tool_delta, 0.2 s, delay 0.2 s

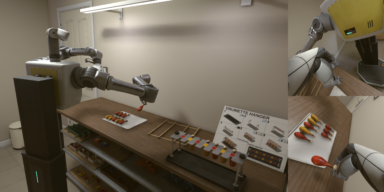R 15 510 1581, 32 94 -14, -49 29 82, 7, tips 16 34 134, 17 66 135, 7 49 68, -11 46 61. L -372 303 1455, 0 100 0, -26 0 96, 35, tips 14 -25 134, 25 -77 136, 7 -76 135, -11 -44 71. Base. Camera 691, 0 27 96, 100 -2 0

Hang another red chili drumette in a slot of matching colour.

R473385528517529543493t501508498i501492498m500500500r500501500 L500500500t500500500r500500499 B500500500
